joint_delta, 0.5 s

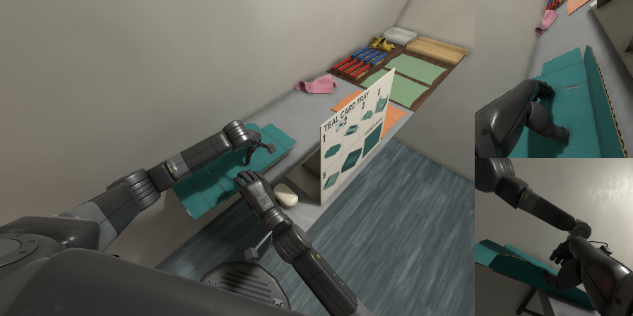R joints 0 19 -48 112 -27 -10 39, 358 83 871, 56 56 -62, 43 44 79, 29, tips 16 26 124, 21 70 125, 4 70 125, -12 71 122, -28 72 109. L joints 41 20 -51 88 20 -69 38, 543 78 817, 2 -1 -100, -98 18 -2, 81, tips 16 1 125, 21 -96 125, 4 -95 126, -12 -97 122, -28 -95 107. Torso joints 328. Base. Head 14 52. Camera 70 18 1411, 58 15 -80, 24 -97 0

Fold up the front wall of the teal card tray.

R495502503500499505500501t499499500i500500500m500501500r500500500l500500500 L492500497498491510506501t503500500m501498500r500500500l500499499 B500500500
